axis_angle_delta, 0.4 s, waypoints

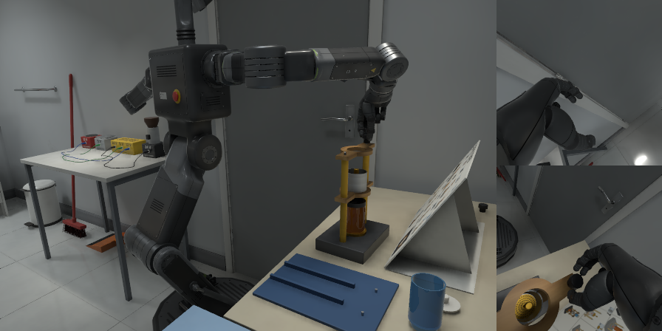R 200 -590 310, 0 0 -100, 69 72 0, 34, tips 15 22 124, 24 72 125, 6 72 125, -10 40 66, -22 39 60. L 323 426 345, 0 0 -100, -100 -10 0, 70, tips 15 -4 124, 24 -89 126, 6 -90 126, -10 -40 66, -22 -39 59. Base. Camera -683 -1126 503, 61 75 -27, 76 -64 -5

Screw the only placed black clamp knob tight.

right rotation: 0.04 0.47 -0.88 0.4; gripper: 2.5; thumb: 0.0 0.5 0.0; index: 0.0 -0.5 0.0; middle: 0.0 -0.5 0.0; ring: 0.0 0.0 0.0; little: 0.1 0.1 -0.1
left position: 0.0 0.0 0.0; rotation: 0.59 0.80 -0.10 0.3; gripper: 7.1; thumb: 0.0 0.0 0.0; index: 0.0 0.0 0.0; middle: 0.0 0.0 0.0; ring: 0.0 0.0 -0.1; little: 0.0 0.0 0.0
base: 0.0 0.0 0.0
